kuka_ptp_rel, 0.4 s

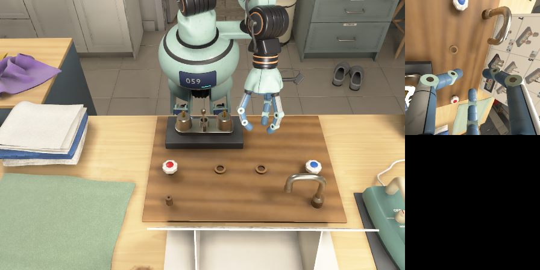R joints -23 18 97 -20 37 58, 549 186 1061, 41 -1 -91, 85 -36 38, 44, tips 0 -30 147, 26 15 147, -26 15 146. Torso joints 276. Base. Camera 1221 68 1738, -68 -3 -73, -2 100 -3

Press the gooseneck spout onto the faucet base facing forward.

PTP_REL {A1 -5.23, A2 6.70, A3 -6.43, A4 -16.61, A5 -5.16, A6 5.33}
GRIP(43.9)
